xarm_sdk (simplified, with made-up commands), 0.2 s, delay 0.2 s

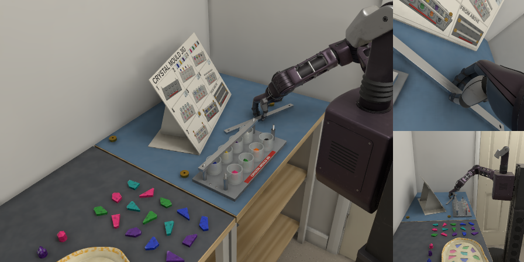R 539 -170 12, 0 0 -100, 100 -9 0, 13, tips 13 27 104, 20 52 105, 5 52 105, -8 34 50, -18 33 45. Base. Camera -277 675 759, 68 -46 -57, -59 -80 -6
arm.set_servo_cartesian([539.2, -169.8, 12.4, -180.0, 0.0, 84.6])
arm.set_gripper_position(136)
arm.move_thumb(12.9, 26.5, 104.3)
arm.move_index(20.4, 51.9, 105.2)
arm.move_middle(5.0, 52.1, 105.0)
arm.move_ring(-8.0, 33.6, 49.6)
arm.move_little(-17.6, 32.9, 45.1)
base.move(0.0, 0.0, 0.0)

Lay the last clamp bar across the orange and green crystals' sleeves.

arm.set_servo_cartesian([525.2, -152.5, 77.9, -179.8, 0.2, 89.4])
arm.set_gripper_position(6)
arm.move_thumb(14.9, 45.7, 97.1)
arm.move_index(18.6, 42.5, 102.2)
arm.move_middle(4.6, 43.5, 101.3)
arm.move_ring(-8.0, 34.6, 47.8)
arm.move_little(-17.6, 33.9, 43.2)
